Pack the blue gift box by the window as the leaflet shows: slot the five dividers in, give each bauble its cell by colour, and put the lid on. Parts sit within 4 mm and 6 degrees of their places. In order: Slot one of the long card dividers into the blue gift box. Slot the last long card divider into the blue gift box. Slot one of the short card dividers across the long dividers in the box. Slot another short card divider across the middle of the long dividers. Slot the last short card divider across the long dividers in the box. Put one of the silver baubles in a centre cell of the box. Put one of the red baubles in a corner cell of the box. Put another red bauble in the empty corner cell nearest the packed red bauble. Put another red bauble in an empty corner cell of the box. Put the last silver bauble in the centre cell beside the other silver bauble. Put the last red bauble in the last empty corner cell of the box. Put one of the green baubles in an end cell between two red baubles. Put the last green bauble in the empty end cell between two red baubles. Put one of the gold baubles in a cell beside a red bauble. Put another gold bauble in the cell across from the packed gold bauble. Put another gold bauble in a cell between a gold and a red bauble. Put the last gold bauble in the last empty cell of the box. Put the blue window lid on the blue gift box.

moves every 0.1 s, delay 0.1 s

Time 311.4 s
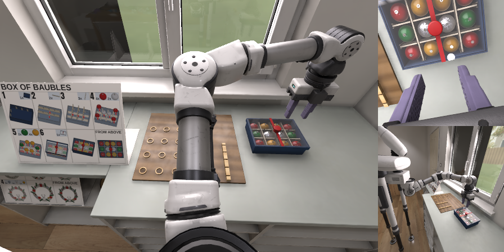C545 R589597354500600501600500496045e502548331 E516545

hold
hold
hold
hold
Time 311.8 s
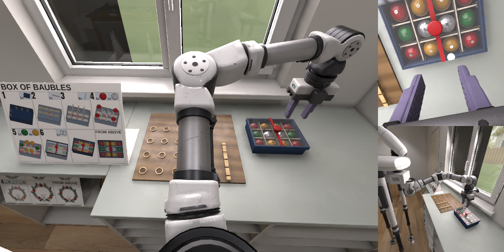C545 R589597355500600501600500496045e502548331 E516545

hold
hold
hold
hold
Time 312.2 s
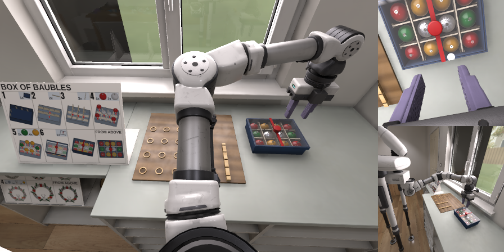C545 R589597355500600501600500496045e502548331 E516545

done
